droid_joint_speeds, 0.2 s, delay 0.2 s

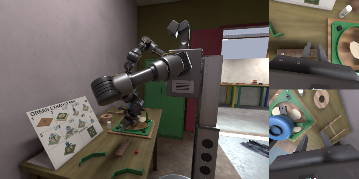R joints 127 0 -127 108 -54 17 -57, 504 -76 298, 18 -11 -98, 92 -34 21, 45. L joints 69 44 -107 138 -71 -65 -9, 390 243 82, 50 -10 -86, -11 -99 5, 24. Torso joints 788. Base. Camera 51 950 459, 34 -93 -14, -94 -34 0

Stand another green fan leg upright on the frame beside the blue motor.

[-0.01, -0.09, 0.00, -0.01, 0.15, -0.19, -0.56, 0.59, 0.19, 0.32, 0.11, -0.46, 0.06, 0.89, -0.14, 0.78, 0.010, 0.000, 0.000, 0.00]
